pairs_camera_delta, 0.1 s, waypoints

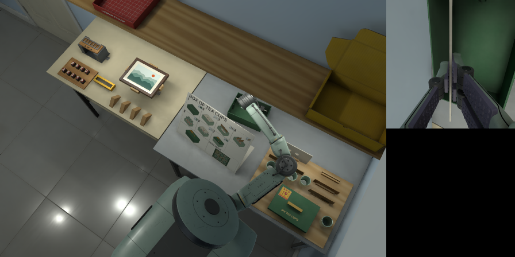R 322 -135 1820, 26 0 97, -40 91 11, 2. Base. Camera 1763, -7 -39 -92

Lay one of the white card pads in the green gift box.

position x=+0 y=+0 z=-1 grip=+20 | base forward=+0 left=+0 turn_left=+0.0
